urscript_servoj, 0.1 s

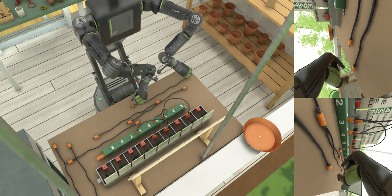R joints 85 0 -126 91 56 -110 91, 436 -127 857, -14 -78 -62, 98 -19 2, 14, tips 15 26 124, 15 68 126, 7 44 74, -10 40 66, -21 39 60. L joints 84 37 -130 115 23 -102 79, 434 309 851, 2 79 -62, -100 2 -1, 15, tips 15 -26 124, 15 -68 126, 6 -44 75, -10 -40 66, -21 -39 60. Torso joints 442. Base. Camera 1141 -536 2206, -43 31 -85, 55 83 3
servoj([1.4818, 0.0043, -2.1951, 1.5852, 0.9825, -1.9221, 1.5944]) # right
rq_move(217) # right
set_thumb([0.015, 0.026, 0.124]) # right
set_index([0.015, 0.068, 0.126]) # right
set_middle([0.007, 0.044, 0.074]) # right
set_ring([-0.010, 0.040, 0.066]) # right
set_little([-0.021, 0.039, 0.060]) # right
servoj([1.4668, 0.6496, -2.2626, 2.0150, 0.3936, -1.7812, 1.3704]) # left
rq_move(215) # left
set_thumb([0.015, -0.026, 0.124]) # left
set_index([0.015, -0.068, 0.126]) # left
set_middle([0.006, -0.044, 0.075]) # left
set_ring([-0.010, -0.040, 0.066]) # left
set_little([-0.021, -0.039, 0.060]) # left
set_torso([0.442])
set_base([0.000, 0.000, 0.0000])

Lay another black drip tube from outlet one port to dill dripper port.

servoj([1.4209, -0.0224, -2.2034, 1.5227, 0.9308, -1.9044, 1.5756]) # right
rq_move(218) # right
set_middle([0.007, 0.043, 0.075]) # right
set_ring([-0.010, 0.040, 0.065]) # right
servoj([1.4124, 0.6032, -2.2473, 1.9474, 0.3968, -1.7790, 1.3908]) # left
rq_move(216) # left
set_middle([0.006, -0.044, 0.074]) # left
set_ring([-0.010, -0.040, 0.067]) # left
set_little([-0.021, -0.039, 0.059]) # left
set_base([0.000, 0.000, -0.0001])
